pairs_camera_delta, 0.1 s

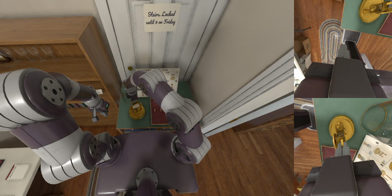R -107 23 810, 1 53 85, -37 -78 50, 5. L -264 100 624, 1 53 85, 100 -4 1, 0. Base. Camera 904, -1 -54 -84

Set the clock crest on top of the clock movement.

R: position x=+1 y=+4 z=+4 rotation rx=+0.0 ry=+0.1 rz=-0.1 grip=-5 | L: position x=+0 y=+0 z=+0 grip=+1 | base forward=+0 left=+0 turn_left=+0.0
